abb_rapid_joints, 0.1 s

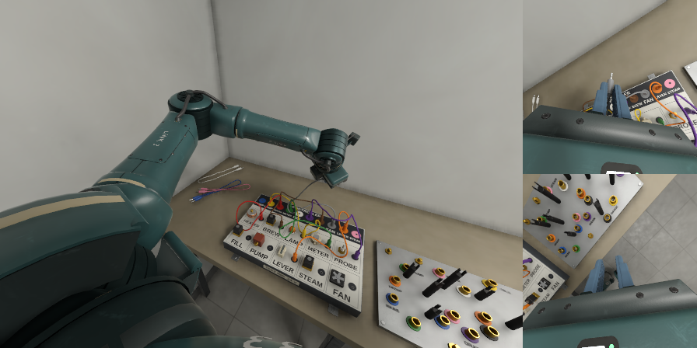R joints 115 61 -112 139 -97 83 -79, 349 -229 187, 24 -10 -97, -40 -92 0, 22. L joints 106 40 -109 104 -120 72 42, 579 193 216, 62 14 -77, -35 -83 -43, 11. Torso joints 442. Base. Head 40 34. Camera 97 57 538, 63 53 -56, 64 -76 0
T_ROB_R: MoveAbsJ [114.8,60.7,-111.8,139.0,-97.1,83.5,-79.0], vmax, fine, tool0;
T_ROB_R: g_MoveTo 21.7;
T_ROB_L: MoveAbsJ [105.9,39.8,-108.7,104.2,-120.0,71.8,42.2], vmax, fine, tool0;
T_ROB_L: g_MoveTo 10.7;
Set_torso [442.3];
Set_base [0.0,0.0,0.0];
Set_head [40.1,34.4];

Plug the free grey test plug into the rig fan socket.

T_ROB_L: MoveAbsJ [109.3,37.8,-109.5,109.2,-117.4,73.3,26.8], vmax, fine, tool0;
T_ROB_L: g_MoveTo 0.3;
Set_base [0.0,0.1,0.0];
